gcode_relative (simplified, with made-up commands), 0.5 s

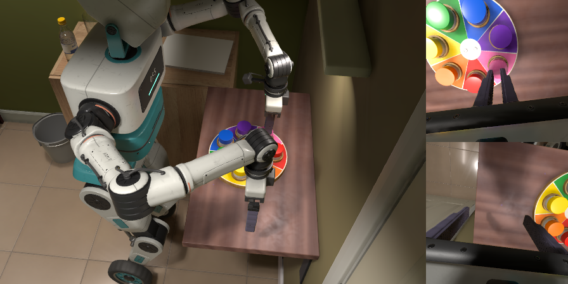R 496 -255 115, -1 0 -100, -11 99 0, 128. L 499 67 81, -1 0 -100, -12 99 0, 16. Base. Camera 527 -854 1094, -14 62 -77, 97 22 0

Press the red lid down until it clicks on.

T2 G91 G1 X34.5 Y-54.2 Z-16.3
